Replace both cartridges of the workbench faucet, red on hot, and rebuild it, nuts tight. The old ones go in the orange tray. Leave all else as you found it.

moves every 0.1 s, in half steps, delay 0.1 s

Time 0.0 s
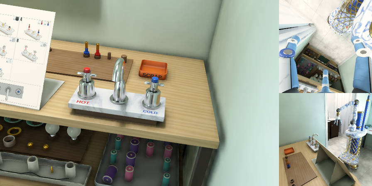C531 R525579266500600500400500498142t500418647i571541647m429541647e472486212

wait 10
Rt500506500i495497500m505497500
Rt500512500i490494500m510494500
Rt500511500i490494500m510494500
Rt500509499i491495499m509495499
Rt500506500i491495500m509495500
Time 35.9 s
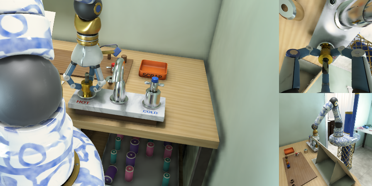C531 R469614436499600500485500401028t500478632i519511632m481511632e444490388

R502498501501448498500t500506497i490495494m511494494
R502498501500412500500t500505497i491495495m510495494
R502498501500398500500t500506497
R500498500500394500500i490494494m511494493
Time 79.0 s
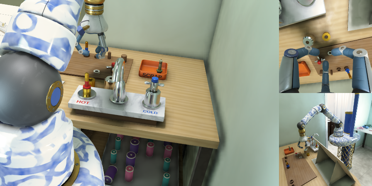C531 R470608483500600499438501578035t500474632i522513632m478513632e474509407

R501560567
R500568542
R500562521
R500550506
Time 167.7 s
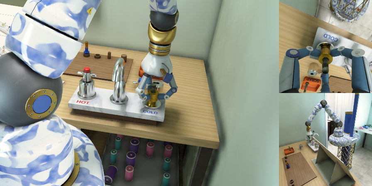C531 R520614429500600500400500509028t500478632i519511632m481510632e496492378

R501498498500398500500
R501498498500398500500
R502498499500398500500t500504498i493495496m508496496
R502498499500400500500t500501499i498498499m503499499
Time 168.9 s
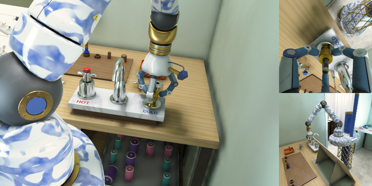C531 R520614429500600500400500494037t500473632i523513632m477513632e499492376

R499500502500600500500m499500500
R500498500500600500500i501501500
R498498499500602500500
R500500500499602502500t500500501m500501501
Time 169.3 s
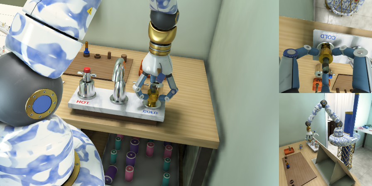C531 R520613429500600500423500564038t500473632i523514632m476513632e493491379

R500500500499600502500t500503501i498499500m502500501
R500500500500600500500t500505500i496498500m504498500
R500500500500594500500t500505500
R500500500500558500500t500504500i496497500m504497500
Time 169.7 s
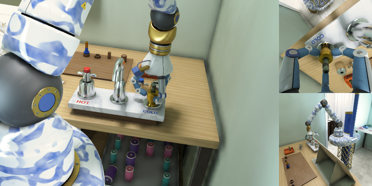C531 R520613429500600500492500600032t500477633i521512633m479512632e489491383

R500500500500520500500t500498500i500499500m500500501
Rt500501498i495498497m504498498
Rt500505496i491496495m508496495
R501500498500492500500t500504498i493497496m506496496
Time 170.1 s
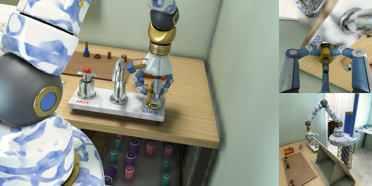C531 R520614429500600500495500600030t500477632i520511632m480511632e488491383

R501498498500458500500m506497497
R500498500500420500500i494496496m507497496
R502498501500402500500t500504498i493495496m508496496
R501498498500398500500t500505497i492495495m509496495
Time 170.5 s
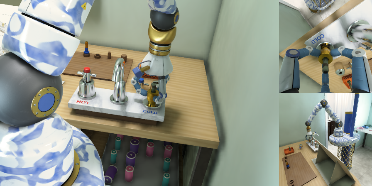C531 R520614429500600500449500586029t500477632i520511632m480511632e492491381

R501498498501398498500t500506496i490494494m510495494
R501498498501400498500t500506497
R500498500500400500500
R501498498500398500500
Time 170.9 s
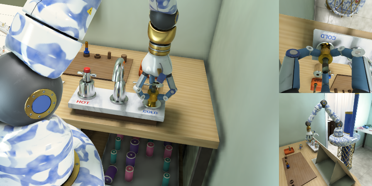C531 R520614429500600500402500518029t500478631i519511632m481511632e497492378

R501498498500398500500
R501498498500400500500
R501498498500400500500
R501498498500398500500t500504498i493496496m508496496
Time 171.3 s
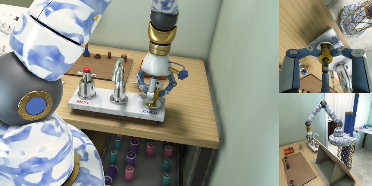C531 R520614429500600500411500454029t500478632i519511632m480511632e502493374

R501498498500398500500t500501499i498498499m503499499
R501498498500414500500t500499500i501500500m500501500
R501498498500484500500t500499500i501501500m499501500
R500500500500558500500t500499500i502501500m499501500
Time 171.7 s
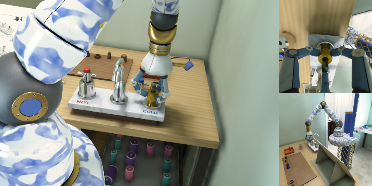C531 R520613429500600500439500421032t500476632i520511632m478512633e506495371

R500500500500594500500t500498500i502501500m499501500
R500500500500602500500t500497500i502501500m498501500
R500500500500602500500m498501499
R500498500500600500500i501501500
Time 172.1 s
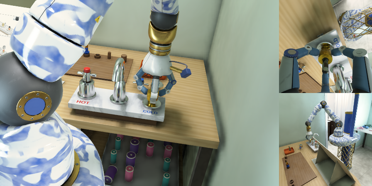C531 R520613429500600500401500484037t500473632i522512632m477513632e501493375

R500498500500600500500i501501500
R500500500500602500500m500500501
R499500502500602500500
R500500500500600500500m500500501
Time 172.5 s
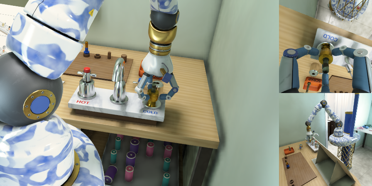C531 R520613429500600500417500556038t500473632i523513632m476513633e495492378

R500500500500600500500t500500501
R500500500500602500500t500503501i498499501m503499500
R500500500500602500500t500505501i496498501m505498500
R500500500500594500500t500505500i496498500m505498500
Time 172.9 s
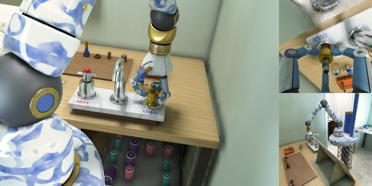C531 R520613429500600500470500595034t500475633i522513633m478512633e490491382

R500500500500558500500t500504500i495497500m505497500
R502500501500520500500t500498499i499500499m501499499
Rt500501498i495497497m504497497
Rt500505496i490495494m508495494
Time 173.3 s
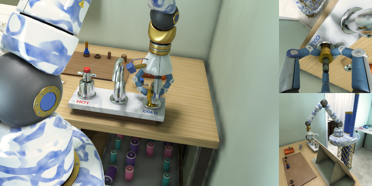C531 R520614429500600500495500600030t500477632i521511633m481512632e488491383

R500500500500492500500i491496495
R501498498500458500500t500504498m507496496
R501498498500420500500
R502498499500402500500t500504498i492495495m508496496
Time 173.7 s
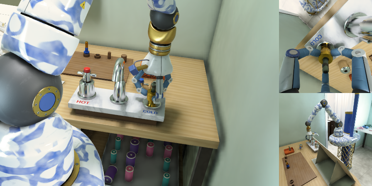C531 R520614429500600500465500594029t500478632i520512632m481511632e490491382

R501498498500400500500t500505498i491494495m509496495
R501498498500398500500t500506497i490493493m510495494
R501498498500398500500m511495494
R502498499500398500500
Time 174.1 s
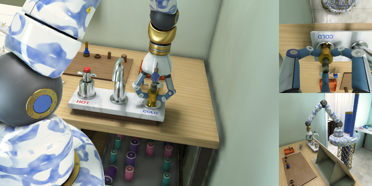C531 R520614429500600500411500545028t500478631i519512632m481510632e496492378

R502498499500398500500
R502498499500398500500i490492494
R502498499500398500500
R502498499500398500500
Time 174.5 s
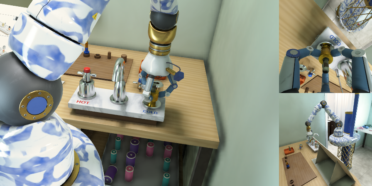C531 R520614429500600500407500462028t500478631i519512632m481511632e501493375

R502498499500398500500t500504498i493494495m509497495
R502498499500398500500t500501500i497498499m503499499
R502498499500412500500t500499500i501500500m500501500
R502498499500482500500t500499500i501501500m499501500
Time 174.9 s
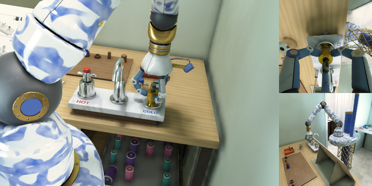C531 R520613429500600500447500415030t500478632i519512633m479511633e507495371

R502498499500558500500t500498500i502501500
R501498498500594500500t500498499i503501499m499501499
R500500500502602501500t500497499m498500499
R500500500502602501500t500498500i502501500
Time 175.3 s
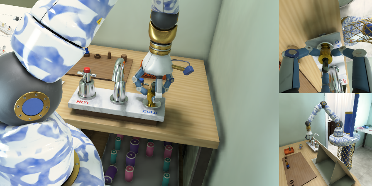C531 R520613429500600500410500457035t500475631i522513632m478513632e502493374

R500500500500600500500
R500500500499600502500
R499500502499602502500t500499500i501500500
R500498500500602500500
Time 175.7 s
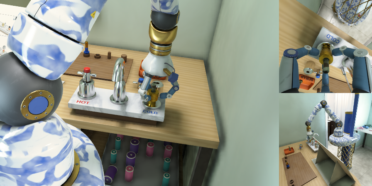C531 R520613429500600500408500540038t500473632i523514632m477513632e497492377

R500498500500600500500t500499501m500501501
R498500499500600500500
R500500500500600500500t500503501i498499501m502499501
R500500500499600502500t500505500i496498500m504497500
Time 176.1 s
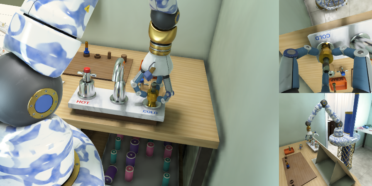C531 R520613429500600500452500588038t500473633i523514632m477514633e491491381

R500500500499594502500t500505500m505497500
R500500500500560500500t500504500i498499500m505497500
Rt500498500i501500500m505497500
Rt500500499i497498498m502498498
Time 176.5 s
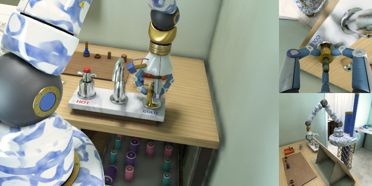C531 R520613429500600500495500600031t500477633i522512633m481511634e489491383

Rt500503497i492496496m506496495
R500500500500494500500i493496496
R501498498500458500500t500504498i493496496m507496496
R501498498500420500500t500504498i493496496
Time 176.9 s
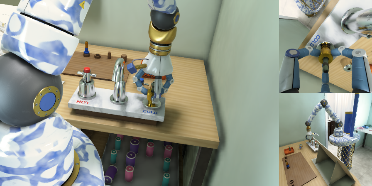C531 R520613429500600500482500598029t500477632i520512632m482510632e490491382

R501498498500402500500i492495496m508496495
R501498498500398500500t500505497i491494495m509496494
R501498498501398498500t500506497i490494494m510495493
R501498498501398498500m511495493
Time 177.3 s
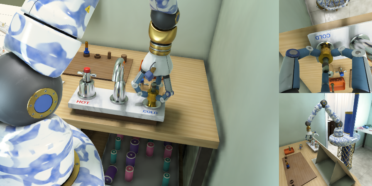C531 R520613429500600500421500561028t500478631i520512632m482510632e494492379

R501498498500398500500
R501498498500398500500i491493494
R503498497500398500500
R503498497500398500500
